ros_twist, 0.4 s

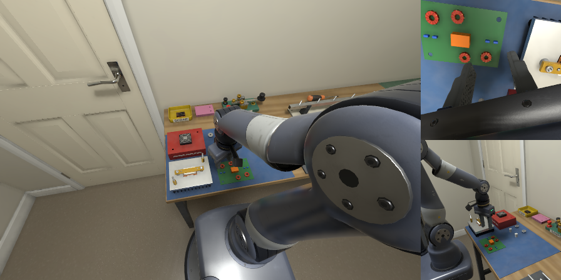R 305 41 87, 0 0 -100, -43 90 0, 44. Base. Camera 13 141 624, 60 -10 -80, -17 -99 0

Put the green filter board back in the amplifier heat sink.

twist: {linear: {x: -0.003, y: -0.106, z: -0.094}, angular: {x: 0.01, y: 0.01, z: -0.90}}
gripper: {position: 0.044}
cmd_vel: {linear: {x: 0.000, y: 0.000}, angular: {z: 0.000}}
